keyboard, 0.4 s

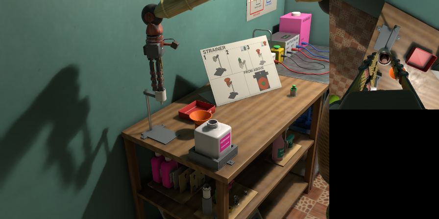R -64 508 1256, 0 100 0, 27 0 96, 36. Base. Camera 761, -4 45 89, 100 9 0

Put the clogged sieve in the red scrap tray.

> x36
